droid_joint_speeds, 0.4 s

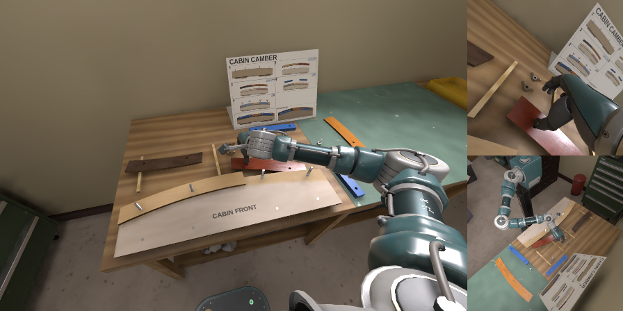R joints 60 53 -78 113 27 -67 72, 568 -162 36, 14 -1 -99, 99 -6 14, 66, tips 13 6 124, 24 87 125, 6 87 125, -10 40 66, -22 39 60. Torso joints 710. Base. Head -13 50. Camera 125 -21 568, 63 -14 -76, -23 -97 0

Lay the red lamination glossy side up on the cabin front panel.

[0.06, 0.03, -0.06, 0.09, 0.01, -0.05, 0.06, 0.44, 0.006, 0.004, -0.001, 0.000, 0.000, 0.000, 0.000, 0.000, 0.000, 0.000, 0.000, 0.000, 0.000, 0.000, 0.000, 0.001, 0.000, 0.000, 0.000, 0.00, 0.00]
